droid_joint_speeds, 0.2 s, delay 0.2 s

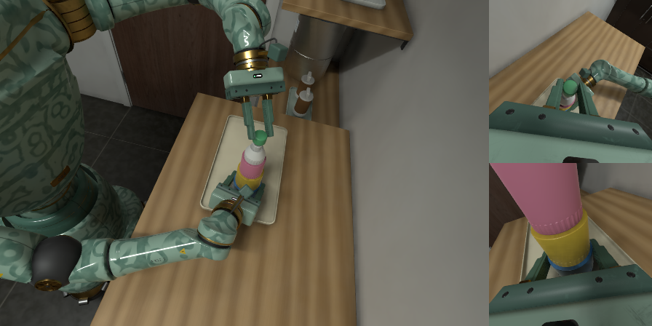R joints 59 -10 -32 56 -124 71 -87, 605 168 38, 6 93 -36, 100 -7 1, 72. L joints 111 58 -84 107 -96 58 -19, 600 169 240, 47 -61 -64, -80 -61 -1, 28. Torso joints 202. Base. Camera 637 -190 643, -8 56 -82, 93 34 14

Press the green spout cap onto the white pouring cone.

[0.00, 0.00, 0.00, 0.01, 0.00, 0.00, 0.01, 0.43, 0.08, 0.03, -0.17, 0.02, 0.07, -0.13, 0.00, 0.84, -0.002, 0.000, 0.000, 0.00]
